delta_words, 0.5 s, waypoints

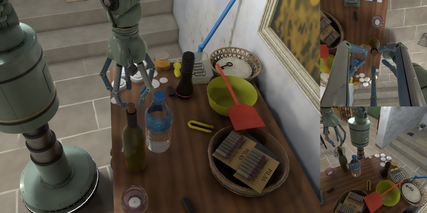R -69 542 547, 0 100 0, -75 0 67, 58, tips 0 -37 192, 32 -11 191, 20 28 191, -20 27 191, -32 -10 191. Camera 902, 1 73 68, 100 -2 0

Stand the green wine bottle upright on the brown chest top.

R left 2 down 18 near 1 tipaway 0 close 15t500509498i489504497m494491497r506491497l511504497
